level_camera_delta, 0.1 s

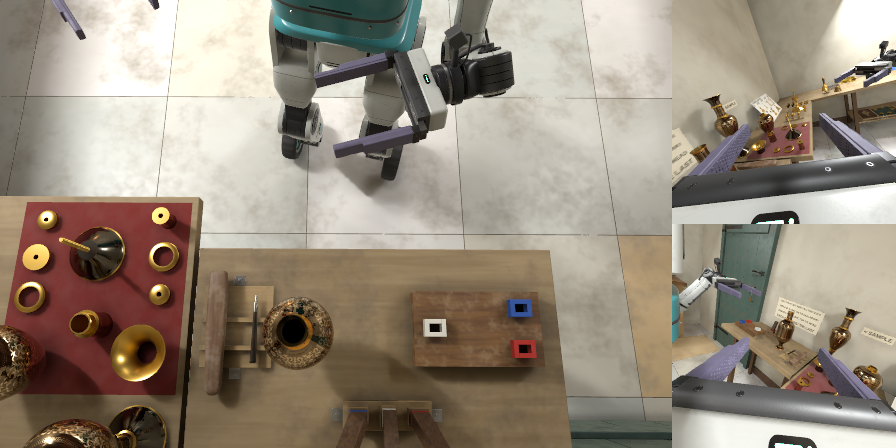R -391 691 565, 56 10 -82, -81 -15 -57, 128. L -9 655 352, -97 7 -23, -22 16 96, 128. Base. Camera 1007, 0 97 25, 100 0 0

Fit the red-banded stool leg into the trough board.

R500500498500500500500 L501500499 B511500508
